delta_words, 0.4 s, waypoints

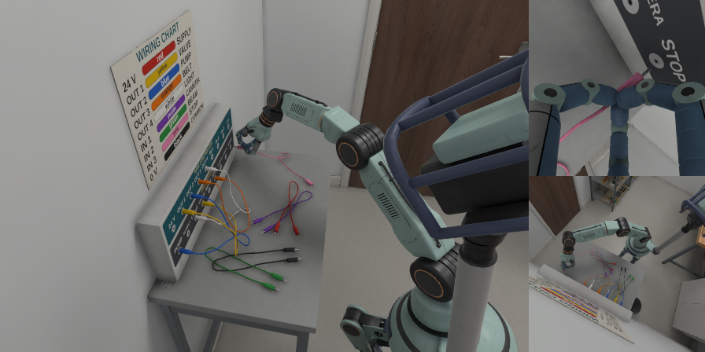R -86 755 1064, -53 84 11, -23 -27 94, 2, tips 0 -8 133, 8 4 129, -7 7 134. Base. Camera 829, -1 64 77, 100 2 0

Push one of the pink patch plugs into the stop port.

R left 12 away 2 tipnear 1 cw 1 tipright 4 close 2t500506495i499499499m507492493
